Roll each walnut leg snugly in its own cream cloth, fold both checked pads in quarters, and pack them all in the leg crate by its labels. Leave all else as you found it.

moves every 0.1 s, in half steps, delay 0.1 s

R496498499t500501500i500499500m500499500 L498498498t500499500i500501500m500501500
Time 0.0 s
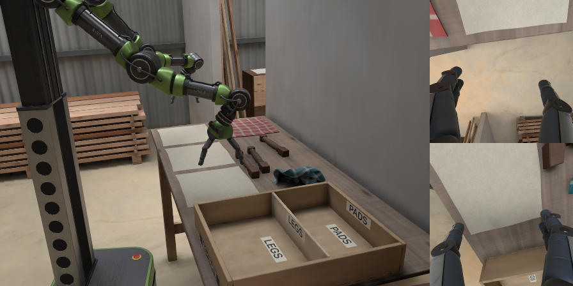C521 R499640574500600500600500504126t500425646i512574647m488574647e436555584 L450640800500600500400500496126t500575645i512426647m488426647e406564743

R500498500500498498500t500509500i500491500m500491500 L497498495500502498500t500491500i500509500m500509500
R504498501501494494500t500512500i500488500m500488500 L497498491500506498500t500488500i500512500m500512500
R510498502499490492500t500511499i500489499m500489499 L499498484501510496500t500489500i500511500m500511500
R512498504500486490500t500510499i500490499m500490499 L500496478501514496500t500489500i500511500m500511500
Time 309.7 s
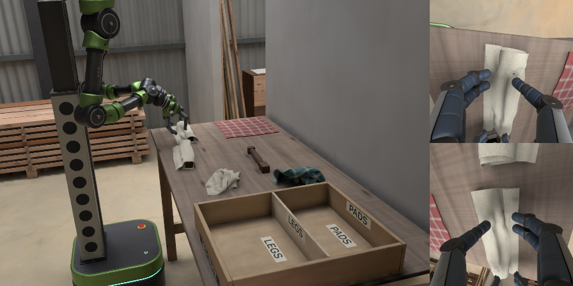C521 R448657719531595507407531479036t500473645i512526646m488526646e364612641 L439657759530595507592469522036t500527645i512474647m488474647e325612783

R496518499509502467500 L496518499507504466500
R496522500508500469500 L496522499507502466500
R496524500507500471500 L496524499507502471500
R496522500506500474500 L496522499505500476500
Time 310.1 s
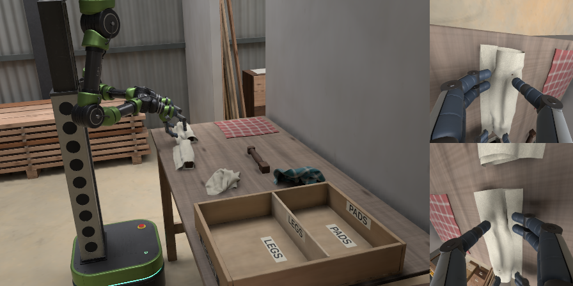C521 R448660718548587510415549482036t500473645i512526646m488526646e364610635 L439660760548587511585451519036t500527645i512474647m488474647e320610788

R497518501504500480500 L496516499503500482500
L498510499503500488500
hold
hold
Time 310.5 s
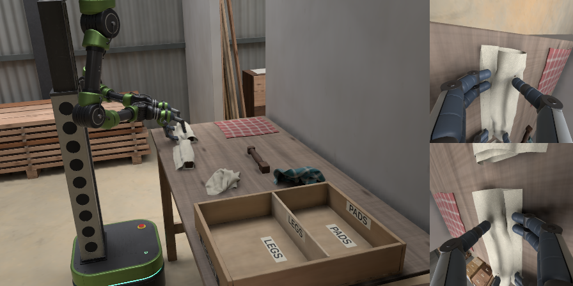C521 R448663719558580512422560483036t500473645i512526646m488526646e366610632 L439663759558580513579441517036t500527645i512474647m488474647e320609791

hold
hold
R494500498 L494500500
R488502497 L488502497
R483504495 L482502497499500502500
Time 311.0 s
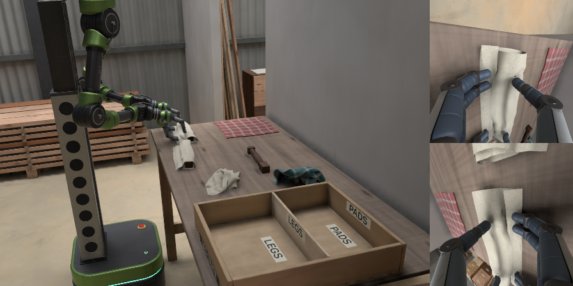C521 R448663719559580512422560483036t500473645i512526646m488526646e367610632 L439664759559580513578440517036t500527645i512474647m488474647e320609791

R479504494500500504500 L480504496499500504500
R479504494498500510500 L478504496498500510500
R481504494496500516500 L480504496496500516500
R484502498496500520500 L482502497496500520500
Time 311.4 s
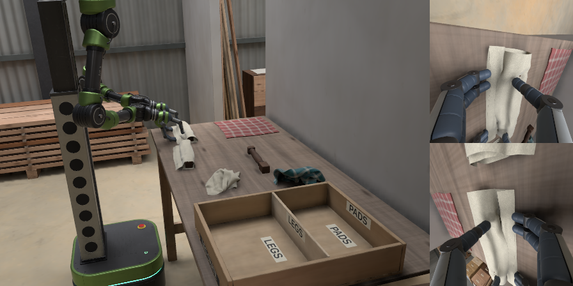C521 R445664718557581512421558483036t500473645i512526646m488526646e367609630 L436664759557581512579442517036t500527645i512474647m488474647e319608793

R486502498496500522500 L486502497496500522500
R486502498496500522500 L486502497496500522500
R486502497496500522500 L486502497496500522500
R486502497496500522500 L486502497496500522500
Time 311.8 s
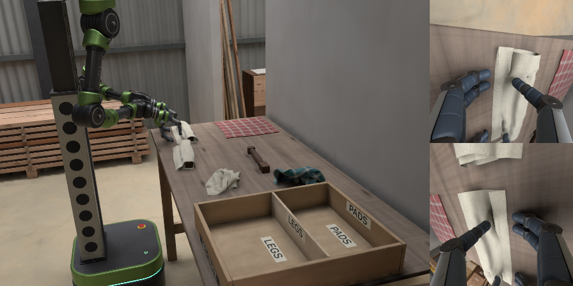C521 R442665717547588510414548482036t500473645i512526646m488526646e366609631 L433665758547588511586452518036t500527645i512474647m488474647e319608792

R488502497495500524500 L486504497495500524500
R488504497495500524500 L488504497495500524500
R488504497495500524500 L488504497495500524500
R488504497496500522500 L488504497496500522500m500499500
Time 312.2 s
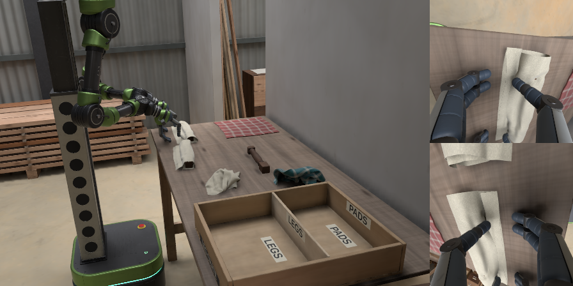C521 R439666717535593507409536481036t500473645i512526646m488526646e365609633 L431666758535593508591464520035t500527645i512474647m488475647e319609790

R488504497496500522500 L488504497496500522500i500499500
R487504499496500522500 L488504497496500522500
R487504499495500524500i500502501m500501501 L489504496495500524500m500498500
R488504497495500524500 L491504496495500524500
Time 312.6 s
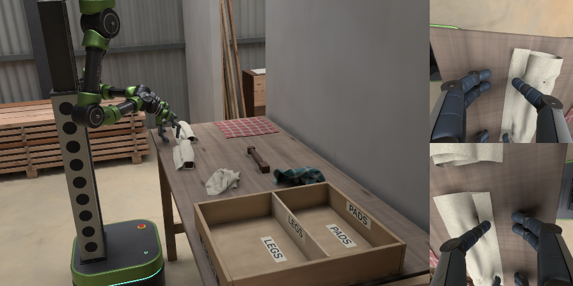C521 R437666716523597505405523480035t500473645i512525646m488525646e364610636 L428666757523597505595477521035t500527645i512475646m488475646e321610787

R490504498496500522500 L491504496496500522500m500497500
R490504498496500520500 L490502498494500519500
R493504497498498516500 L492502499496502516500i500498501m500498501
R494502498497498512500i500503500 L494502500497502512500
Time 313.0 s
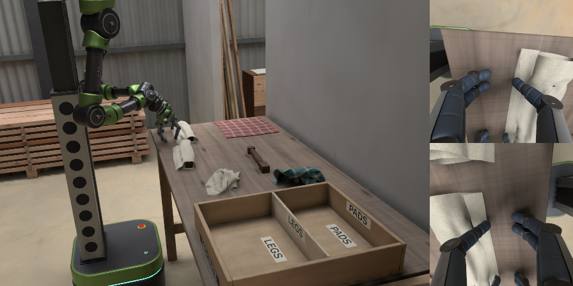C521 R435667716510599502403510480035t500473645i512525647m488525647e364612640 L427667757510599502597490521036t500527645i512475646m488474646e324611784

R496502499499500508500 L496502499498500510500m500500501
Rm500502500 Li500499500
hold
hold
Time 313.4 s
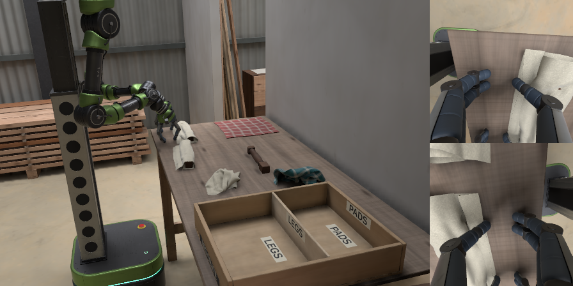C521 R434667716504600501402504479036t500473645i512527646m488525647e364612642 L426667757504600501598496521036t500527645i512474647m488474647e326612782

Ri500501501m500502501
hold
Li500501500m500499500
hold
Ri500500501
R500500500i500500501m500501500 L500498500501500498500
R504498501500500496500i500500501 L504496501501500496500
R510494502501500492500i500500499 L509494504502500490500
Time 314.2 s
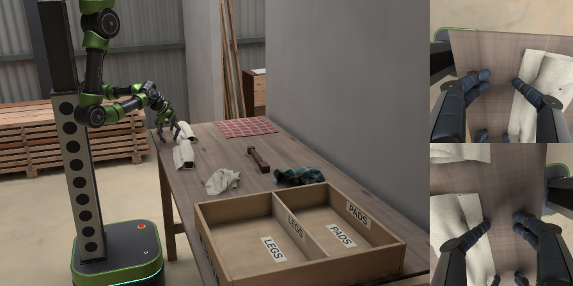C521 R435667716504600501402504479037t500473645i512527647m488527647e364612642 L426667757504600501598496521036t500527645i512474647m488474647e326612782

R514490503503500486500m500499499 L514490503503500486500m500501500
R517486505505500483500 L518486503503500482500
R521482506504500478500m500499500 L524482505504500478500
R524482505506500474500 L524484505505500476500
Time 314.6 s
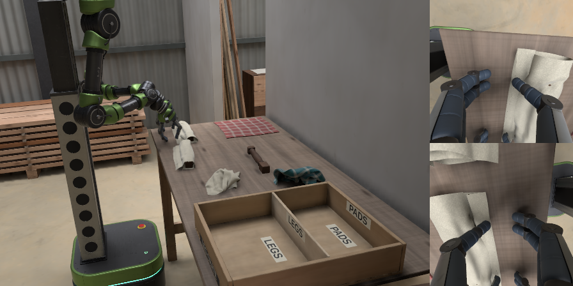C521 R437666716511599503403512479036t500473645i512526646m488526646e364612641 L429666757511599502597488521036t500527645i512474647m488474647e325612783

R524484505506500474500 L524484505506500474500
R522486504506500474500 L522488504506500474500
R520488504506500474500 L520488504507500473500
R518490503505500472500 L518490503505502472500
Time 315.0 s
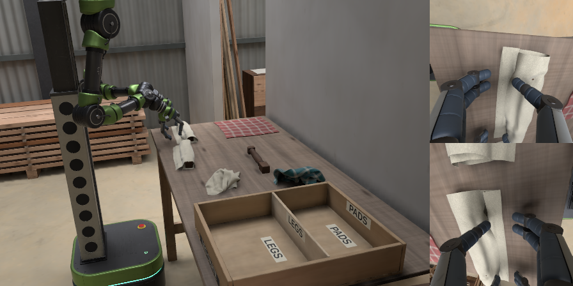C521 R442663717526596506406526480036t500473645i512526646m488526647e364611639 L433663758526596506594474520036t500527645i512474647m488474647e323611784

R516492504505500472500 L516490502505502472500
R514492503507500473500 L514492503506500474500
R514494503506500474500 L514494502506500474500m500499500
R514494503506500474500 L514496503506500474500
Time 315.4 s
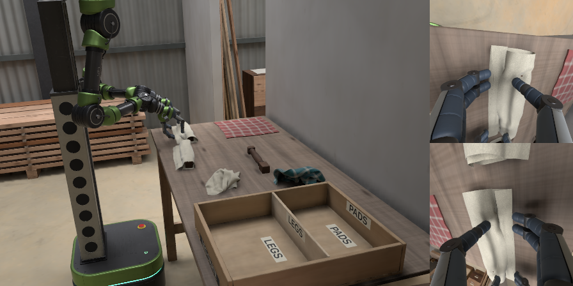C521 R445661718541591509411541481036t500473645i512526646m488526647e364610635 L436662759540591509589459519036t500527645i512474647m488474647e321610787

R514498503506500474500 L514498503504500474500
R514502503506500474500 L512502503506500474500
R512512503505500476500 L512510503505500476500
R510518502504500480500 L510516502504500480500
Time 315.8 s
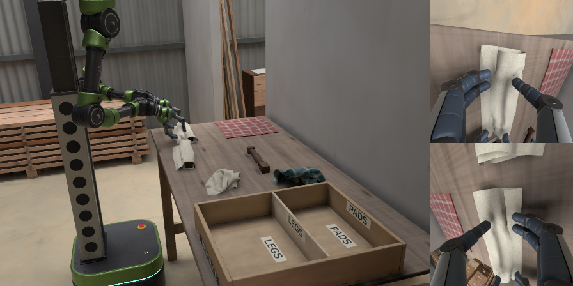C521 R448661719553584512418555483036t500473645i512526646m488526647e365610633 L439661760553584512582446518036t500527645i512474647m488474647e320609789

R506518502502498486500 L506516500502500486500
R504514501502498490500 L504512501502500490500
hold
R500504500501500498500
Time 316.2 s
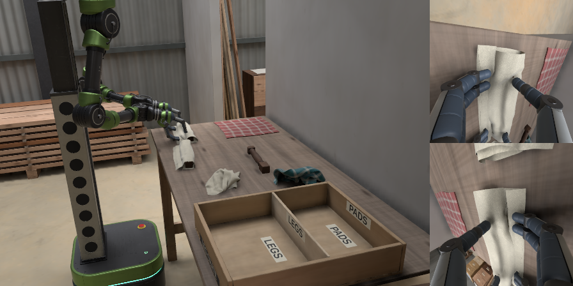C521 R449664719560579513423562483036t500473645i512526646m488526647e366610633 L440664760560579513577439517036t500527645i512474647m488474647e320609790

R500500500
hold
Ri500500501
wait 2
Rm500501500
hold
L500500500
hold
L500502500
